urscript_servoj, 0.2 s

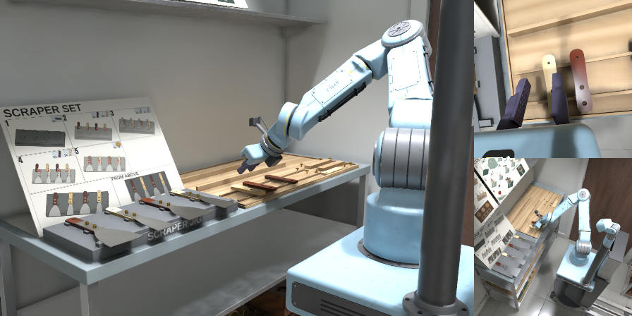R joints 71 56 70 133 55 -44 107, 538 -129 81, 71 1 -71, 1 -100 -1, 32. Torso joints 523. Base. Camera -248 843 363, 64 -74 -20, -76 -65 0
servoj([1.2476, 0.9791, 1.2169, 2.3273, 0.9642, -0.7699, 1.8690])
rq_move(140)
set_torso([0.523])
set_base([0.000, 0.000, 0.0000])

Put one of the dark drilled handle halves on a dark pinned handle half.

servoj([1.3244, 1.0007, 1.1851, 2.2814, 0.9255, -0.6726, 1.7639])
set_torso([0.522])
set_base([0.000, 0.000, -0.0001])
